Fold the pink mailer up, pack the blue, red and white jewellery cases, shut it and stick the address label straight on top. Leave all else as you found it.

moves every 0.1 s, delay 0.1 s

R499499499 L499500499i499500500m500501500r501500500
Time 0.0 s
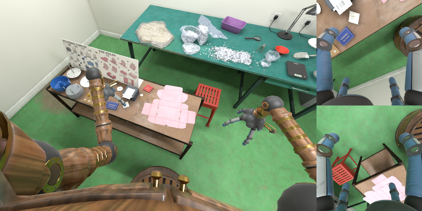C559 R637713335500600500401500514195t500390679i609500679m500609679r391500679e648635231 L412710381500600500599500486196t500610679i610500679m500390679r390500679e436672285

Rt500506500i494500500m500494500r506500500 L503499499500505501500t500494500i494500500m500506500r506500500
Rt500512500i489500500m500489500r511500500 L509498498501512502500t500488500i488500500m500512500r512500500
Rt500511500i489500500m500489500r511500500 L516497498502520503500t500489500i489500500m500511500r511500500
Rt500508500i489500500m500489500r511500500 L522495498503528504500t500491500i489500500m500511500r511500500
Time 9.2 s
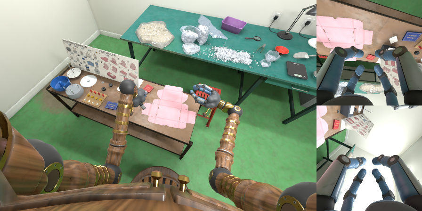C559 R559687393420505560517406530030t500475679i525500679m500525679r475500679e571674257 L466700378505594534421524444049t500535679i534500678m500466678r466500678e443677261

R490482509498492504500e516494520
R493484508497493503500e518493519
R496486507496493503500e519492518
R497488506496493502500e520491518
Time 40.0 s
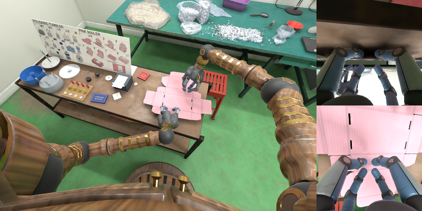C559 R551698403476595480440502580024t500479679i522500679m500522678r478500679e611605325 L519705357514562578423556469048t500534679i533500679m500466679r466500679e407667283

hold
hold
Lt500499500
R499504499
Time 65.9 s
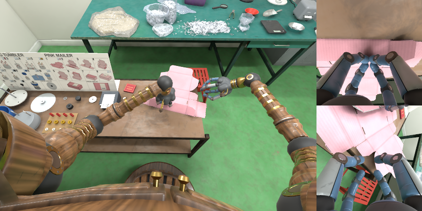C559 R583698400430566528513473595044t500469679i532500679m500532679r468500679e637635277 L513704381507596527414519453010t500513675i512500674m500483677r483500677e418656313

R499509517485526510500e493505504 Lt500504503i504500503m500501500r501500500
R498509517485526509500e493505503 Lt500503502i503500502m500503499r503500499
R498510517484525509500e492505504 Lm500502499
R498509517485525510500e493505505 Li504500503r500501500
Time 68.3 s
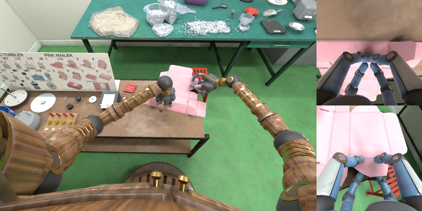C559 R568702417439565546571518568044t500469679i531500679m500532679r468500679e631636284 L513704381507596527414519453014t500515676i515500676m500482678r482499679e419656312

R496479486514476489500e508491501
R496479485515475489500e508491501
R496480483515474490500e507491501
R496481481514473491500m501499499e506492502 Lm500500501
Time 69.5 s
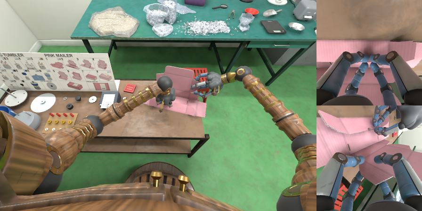C559 R562683393429568520483456588043t500469679i531500679m499531679r467500679e640630278 L513705381507596527414520453014t500516677i515500676m499482679r482499679e418656312

R499499499
hold
R499499498501499500500
R497498489506494499500r501500500e503501494
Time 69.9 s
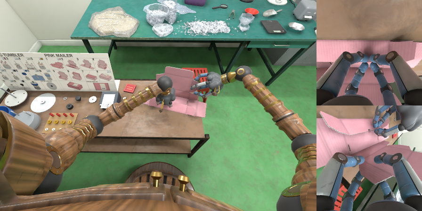C559 R562683392429568520482455588043t500469679i531500679m500532679r468500679e640630278 L513705381507596527414520453014t500516677i515500676m499482679r482499679e418656312

R495498478512488497500e506503485
R494500470515485496500m502499500e505508477
R494502469515485496500e503510476
R496502480510490497500m501499500r499500500
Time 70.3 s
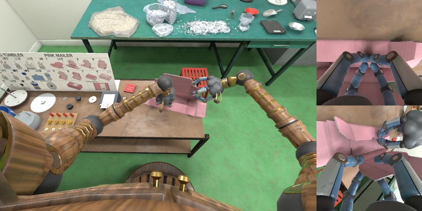C559 R560683381429567519463440571044t500469679i531500679m501532679r468500679e643633268 L513704381507596527414520453014t500516677i515500676m499482679r482499679e418656312

Rr499500500
Rr499500500
Rr501500500
Rr501500500
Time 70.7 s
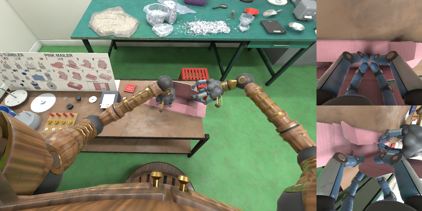C559 R560684380429567519460439568044t500469679i531500679m501532679r468500679e643633267 L513704381507596527414520453014t500516677i515500676m499482679r482499679e418656313

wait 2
Rm500498499
R500499503498502500500
R501498510495505501500
R505498526487513504500
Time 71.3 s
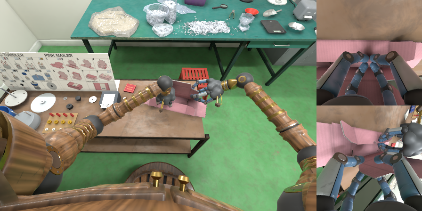C559 R560683383429567519465442574043t500469679i531500679m501532679r468500679e642633269 L513704381507596527414520453014t500516677i515500676m499482679r482499679e418656313

R508500540480520506500e492488536
R510504543479524506500
R513509539481525505500
R523510526486521504500m500499500
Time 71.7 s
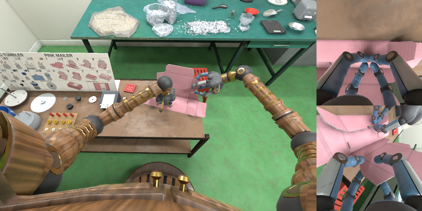C559 R565686399429567522495465593043t500469679i531500679m500531678r469500679e638629282 L513704381507596526414519453014t500516677i515500676m499482679r482499679e419656312

R533509513492516503500t500503500i497500500m500497500r503500500e502499498
R535506498t500508500i491500500m500492500r509500500e507500488
R530502485503499498500t500507500i494500500m500494500r506500500e509501483
R515498471509489494500t500508496i487500494m500488494r513500494e511501478
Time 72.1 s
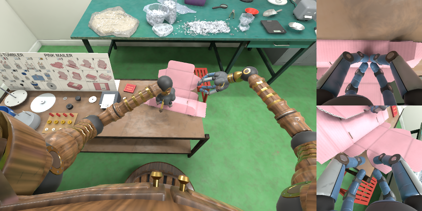C559 R580689398431568526505468595030t500476679i525500679m500525679r475500679e641629278 L513704381507596527414519453015t500516677i515500676m499482679r482499679e418656312

R499495462512480492500t500517491i475500486m500475486r525500486e511500478
R485496462509477490500t500503501i497500501m500498501r503500501e509494492
R475500469504477488500t500497504
R462505482495481485500t500496505i507501507m500507507r493500507
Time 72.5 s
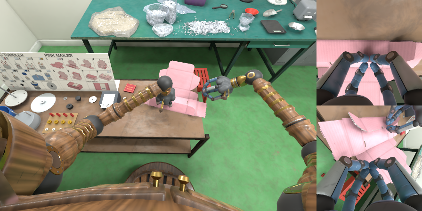C559 R574688384435574515474459587016t500482677i516500677m500517676r484500677e645627273 L513704382507596527414520453015t500516677i515500676m499482679r482499679e418656313

R453510493487485483500t500502501i500500502m500500502r500500502
R451511500484489484500t500503499i496500498m500497499r504500498e469482567
R455511503484492485500t500514492i479500487m500480488r521500487e460489563
R459511503485494486500t500501499i498500499m500498499r502500499e456487560
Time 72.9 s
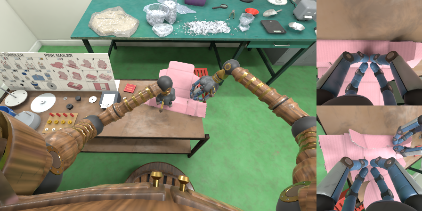C559 R556693382453587487452487586008t500486676i512500675m500514676r488500675e635619298 L513704381507596526414519452015t500516677i515500676m499482679r482499679e419656312

R462510503487495487500t500507497i490500495m500490495r510500495e455485554
R468508502489495489500t500502500i496500499m500496499r503500499
R480505501493497493500t500499501i502500501m500502501r498500501
R493501500498499497500t500496503i506500504m500505504r493500504
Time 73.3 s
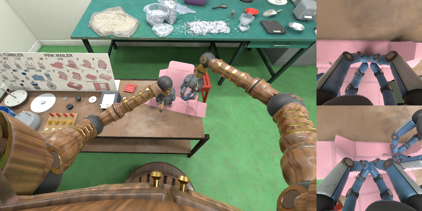C559 R544698383468590470446509583007t500486677i511500676m500513676r489500675e619614316 L513705381507596526414520453015t500516677i515500676m499482679r482499679e419656312

Rt500497502m500504503 L499503499
hold
Rr499500501
hold
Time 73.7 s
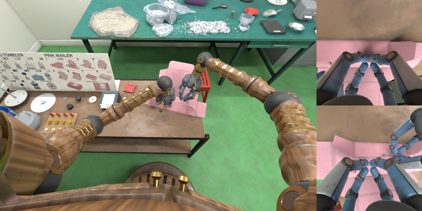C559 R543698383469590470446509583014t500483679i516500679m500517679r483500679e618614316 L513704381507596527414520453015t500516677i515500676m499482679r482499679e419656312

hold
R500501499
hold
hold
hold
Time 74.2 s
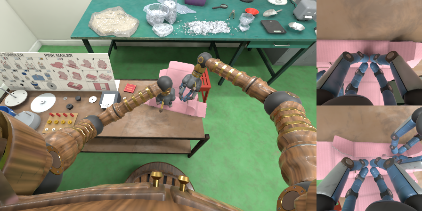C559 R543698383469590470446509583014t500483679i516500679m500517679r483500679e618614316 L513704381507596527414520453015t500516677i515500676m499482679r482499679e419656312

R501505500500500499500
R504512499499500497500
R506518499498500496500
R507521499499500495500
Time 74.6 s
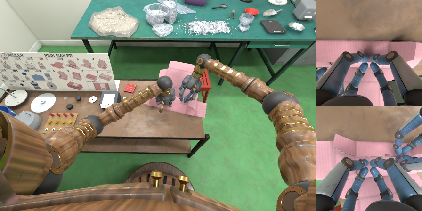C559 R545703383472591468446512583014t500483679i516500679m500517679r483500679e616615317 L513704381507596527414520453015t500516677i515500676m499482679r482499679e419656312

R505520499
R502516499500500499500e492503504
R500510498500499499500 L499503497500498500500
R500505498500497499500 L500503494500496500500
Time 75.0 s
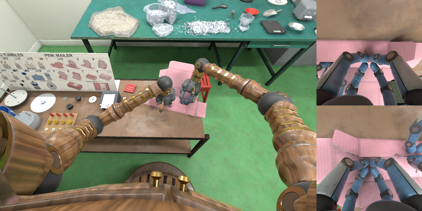C559 R547710382475591467445515582014t500483679i516500679m500517679r486500678e614617318 L513704381507596527415520451016t500517677i515500676m499482679r482499679e419656312

R500503497500496500500 L500504491500495500500
R499503495500495500500r496500502 L501504488500495500500
R499502494500494500500 L501504486500494501500i504500503m503499500r499504500
R499501495500494500500m498501501r494501503 L502504486499494501500
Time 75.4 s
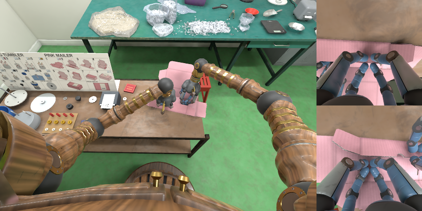C559 R547710381478591466440514579013t500483679i516500679m501516678r487500677e613616318 L513704377505596528419520445019t500519678i517500677m497480679r480496679e420659309

Rm498502501r493501503 Li504500503m504499499r500506499
Rr492501503 Li505500503m505500500
R500499499r492501504 L500500500500500500500i506499503m506500500r502507499
Rm498503501r491501504 Lt500501500r503507499
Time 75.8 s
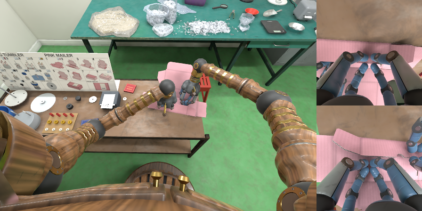C559 R547710381478591465438514577013t500483679i516500679m500516678r486500677e613616318 L514704376504596528420520443020t500519678i518501678m499479679r478498679e421659308

Li506498503r503506499
Rr491501504 Li506497503r503505499
hold
L499502497i506496503m502501500
R499501498501496500500m500501501r491501505 L500504490499496500500
R499502496501491500500 L502507480499491501500r503505499
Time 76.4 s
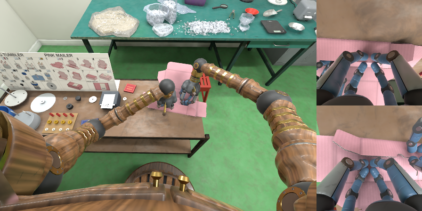C559 R547710381479591465437514576014t500483679i516500679m499517679r485500678e613616319 L514703376504596528421521442021t500520678i520501679m501479679r480500679e421660307

R499502495501491500500m500500501r490501505 L502507479499491501500i504498501m501502499
R499502496500494500500 L502507484499495501500
Rr489501505 L501507491498497500500i502499500m502503498
L501506494498499500500m502504498r505507498
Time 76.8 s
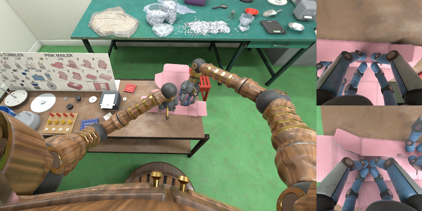C559 R547710380482592464429513569014t500483679i516500679m500517679r485500678e612616320 L514704371501596529428520434022t500520678i524498680m500478680r478498679e424662304

Rm500501500r488501505 Li499500500
Rr488502505 Li497501499m502505498
Li496502499r506508498
R498500499500501499500r487502506
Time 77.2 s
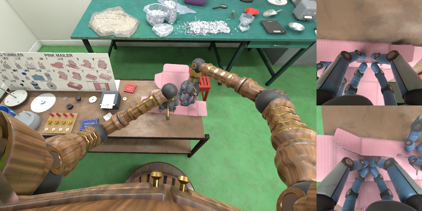C559 R547710380482591464429514569014t500483679i516500679m500517679r485499678e611616320 L514704370501596529427520434022t500520678i522499680m500479679r478499679e424662304

R496498500500502499500 Li498501499m502505498r507508497
R492495501500503498500r487502506 Lm502505498
R487493501500503498500r488503505 Lm502505498r507508497
R486497501500503498500m500499500r492504503 Lr507507498
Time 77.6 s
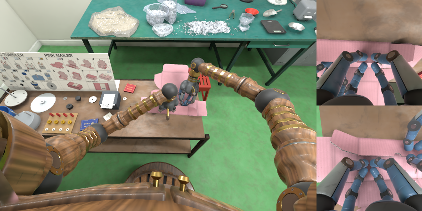C559 R544708380483592464432515571014t500483679i516500679m500517679r478499681e610615321 L514704370501596529427520434021t500520678i520500679m500480679r479500679e424662304

R487503500
R491509499r499503501
R495514498r499504501e491504502 L500505495499500500500t500502501i502500500m502503499r505506498
R496514497r497505502 L496500494502503500500t500503500i503500500m502500499r503506498
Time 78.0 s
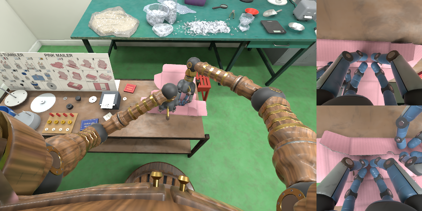C559 R541710381484592465433516573014t500483679i516500679m500516679r482498679e607615322 L514704370501596529427520434020t500520678i520500679m501481678r480501679e424662304

R496511497m500501500 L492492493506505499500t500501500i502500500m501501499r504506498
L491485490507504499500t500505500i506500500m501494499r496505499
Rm498504502r488508506 L493481487504503500500t500510500i511500500m499487500r486504500
R498508494505501502500m497505503r487508507 L491480489500502498500t500515500i517499500m499481501r479498501e489500496
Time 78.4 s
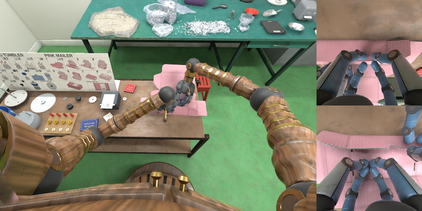C559 R540711381484592465433516573010t500483679i516500679m502513677r488497676e607616323 L512699367503593537424526441026t500524679i525501679m502479677r481506677e419664299

R499508492512503505500m497506503r486509507 L484479492497501494500t500517500i523499499m498480501r478495502e484500492
R499507491518505507500r484509508e541508469 L477482494495501491500t500518500i522500500m499481501r479495502e473497490
R498507491522506509500m497507504r483509508e546499467 L472486495493502489500t500518500i518500500m499481501r480496501e461492492
R498508491523506510500m497506503r483507507e544504460 L469490497492502487500t500518500i515500500m500481500r481498500e456489490
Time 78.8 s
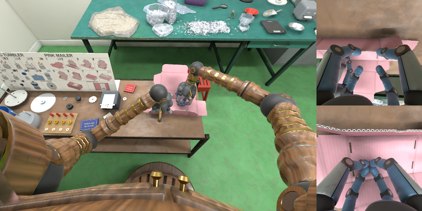C559 R541711380475596491438491578013t500486677i516500679m499518679r487501677e624615311 L503690364516594531426532441077t500549679i551500678m500452679r452501679e406662296

R497509492523506510500t500496502m500501501r482507508e536518452 L466492503490503484500t500514500i512500500m500484500r484499500e461493481
R496509493521505510500t500494503m501498499r482505508e526526451 L466493512488504481500
R496508495515504508500t500492505m502497499r482502508 L469495527486504477500
R496507497509502505500t500490506m501497499r483502507 L472497539486504475500
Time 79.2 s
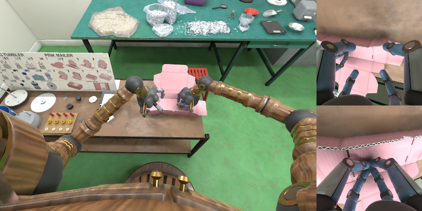C559 R540711379465591522447461575010t500489675i516500679m499519680r483507679e637622293 L490687370543589515433542439106t500563679i563500678m500437679r437500679e394660288

R497507498503501503500t500489506r484501506 L476499546486505475500
Rt500487506m500499499 L480500548487504476500
Rt500486507r487498505 L485505546489503478500
R498507499500500501500t500485508r488496505 L490511541491503480500
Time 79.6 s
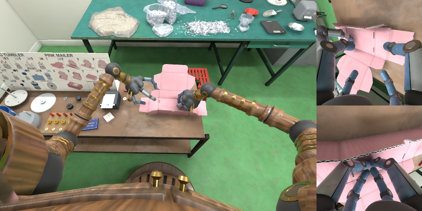C559 R540711379463590525448458574008t500489675i516500679m500517679r480509680e639623290 L483686386569573497444550434107t500563679i563500678m500437679r437500679e393655298

Rt500484508r489495505 L499518532493501486500
Rt500483508r490494504 L508525523496500493500
Rt500482508r491493504 L511526514e511496515
Rt500481509r492492503 L510521508500499500500e508498509
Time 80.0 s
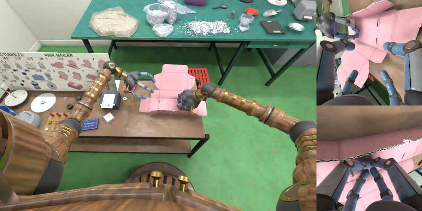C559 R540710378463589525448457574009t500488676i516500679m500517679r479508681e639623289 L485696399580559488451553431107t500563679i563500678m500437679r437500679e398651308

Rt500481509r493491503 L506513504e505500504
Rt500480509r494490502 Le502500501
Rt500479509r496489502
Rt500479509r497488502
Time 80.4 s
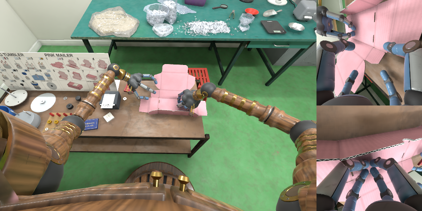C559 R540710379463589526448457574010t500487677i516500679m500517679r478505681e639623289 L487699401580559488451552430107t500563679i563500678m500437679r437500679e399651309

Rt500478509r498488501
Rt500478509r498487501
Rt500478509r499487500
Rt500478509r500487500 L501500500
Rr500488500
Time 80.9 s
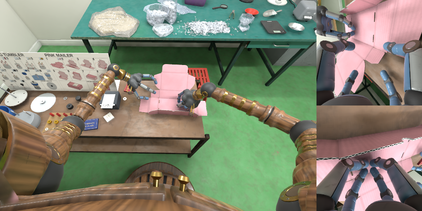C559 R540710379463589526448457574012t500485677i516500679m500517679r480501680e639623290 L487699401580559489451552430107t500563679i563500678m500437679r437500679e399651309

Rr500489500
L500500499
Rt500478509r499491500
Rr499492500
R498512497r498493501
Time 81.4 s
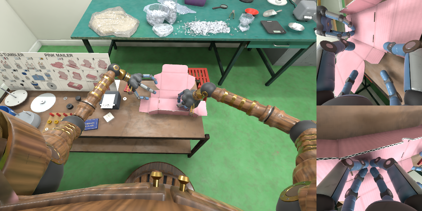C559 R540710379463589526448457574012t500485677i516500679m500517679r483496679e639623290 L487700401580559489451552430107t500563679i563500678m500437679r437500679e399651309

R498513498r498495501
hold
R498513498r498496501
Rt500477510r498497502
hold
Rr497498502
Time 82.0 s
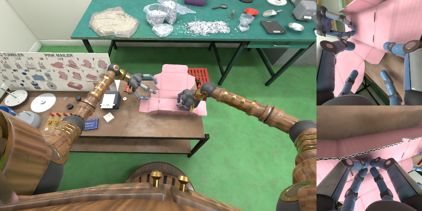C559 R540710379463589526448457574011t500486677i516500679m500517679r484497679e638623290 L487699401580559489451552430107t500563679i563500678m500437679r437500679e399651310

hold
Rr496499502 L502500499
R497513498t500476510 L507499498
Rr496500502 L514499496501499499500
L522499494501498500500
